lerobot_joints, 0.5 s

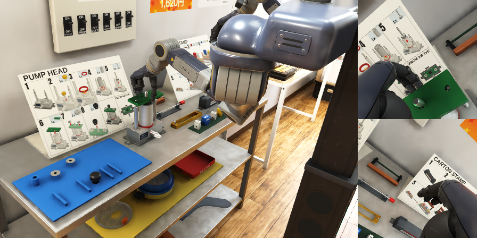R joints 75 78 -51 109 73 -96 22, 446 -353 351, 0 0 -100, 100 0 0, 96, tips 15 -12 123, 21 106 124, 4 106 125, -13 107 122, -28 104 102. L joints -63 58 58 78 -48 -71 2, 575 -38 173, 0 -4 -100, -100 1 0, 53, tips 16 -11 125, 24 -79 125, 7 -79 125, -10 -43 56, -22 -42 51. Torso joints 626. Base. Camera -182 752 643, 53 -71 -46, -78 -63 7
{"right_j1.pos": 75.2, "right_j2.pos": 78.1, "right_j3.pos": -51.4, "right_j4.pos": 108.5, "right_j5.pos": 72.9, "right_j6.pos": -96.4, "right_j7.pos": 22.1, "right_grip.pos": 100, "right_thumb_x.pos": 14.9, "right_thumb_y.pos": -12.0, "right_thumb_z.pos": 123.1, "right_index_x.pos": 21.1, "right_index_y.pos": 105.6, "right_index_z.pos": 124.2, "right_middle_x.pos": 3.9, "right_middle_y.pos": 106.3, "right_middle_z.pos": 125.3, "right_ring_x.pos": -12.5, "right_ring_y.pos": 106.7, "right_ring_z.pos": 121.6, "right_little_x.pos": -28.1, "right_little_y.pos": 104.4, "right_little_z.pos": 102.2, "left_j1.pos": -62.9, "left_j2.pos": 57.6, "left_j3.pos": 58.2, "left_j4.pos": 77.8, "left_j5.pos": -47.8, "left_j6.pos": -71.3, "left_j7.pos": 1.6, "left_grip.pos": 55, "left_thumb_x.pos": 15.7, "left_thumb_y.pos": -10.7, "left_thumb_z.pos": 124.7, "left_index_x.pos": 24.0, "left_index_y.pos": -78.8, "left_index_z.pos": 125.2, "left_middle_x.pos": 6.8, "left_middle_y.pos": -78.7, "left_middle_z.pos": 124.8, "left_ring_x.pos": -10.0, "left_ring_y.pos": -42.9, "left_ring_z.pos": 56.0, "left_little_x.pos": -22.1, "left_little_y.pos": -42.1, "left_little_z.pos": 51.0, "t1.pos": 626.1, "forward.pos": 0.0, "left.pos": 0.0, "turn_left.pos": 0.0}

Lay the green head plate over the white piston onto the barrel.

{"right_j1.pos": 75.2, "right_j2.pos": 78.1, "right_j3.pos": -51.4, "right_j4.pos": 108.6, "right_j5.pos": 72.9, "right_j6.pos": -96.4, "right_j7.pos": 22.1, "right_grip.pos": 100, "right_thumb_x.pos": 14.9, "right_thumb_y.pos": -12.0, "right_thumb_z.pos": 123.1, "right_index_x.pos": 21.1, "right_index_y.pos": 105.6, "right_index_z.pos": 124.3, "right_middle_x.pos": 3.9, "right_middle_y.pos": 106.3, "right_middle_z.pos": 125.3, "right_ring_x.pos": -12.6, "right_ring_y.pos": 106.7, "right_ring_z.pos": 121.6, "right_little_x.pos": -28.1, "right_little_y.pos": 104.3, "right_little_z.pos": 102.2, "left_j1.pos": -63.0, "left_j2.pos": 55.9, "left_j3.pos": 57.9, "left_j4.pos": 75.8, "left_j5.pos": -48.7, "left_j6.pos": -69.6, "left_j7.pos": 3.3, "left_grip.pos": 40, "left_thumb_x.pos": 16.2, "left_thumb_y.pos": -26.7, "left_thumb_z.pos": 123.2, "left_index_x.pos": 22.7, "left_index_y.pos": -72.6, "left_index_z.pos": 125.1, "left_middle_x.pos": 6.5, "left_middle_y.pos": -70.0, "left_middle_z.pos": 122.5, "left_ring_x.pos": -10.2, "left_ring_y.pos": -42.8, "left_ring_z.pos": 55.9, "left_little_x.pos": -21.7, "left_little_y.pos": -42.1, "left_little_z.pos": 50.9, "t1.pos": 626.2, "forward.pos": -0.1, "left.pos": 0.2, "turn_left.pos": 0.0}
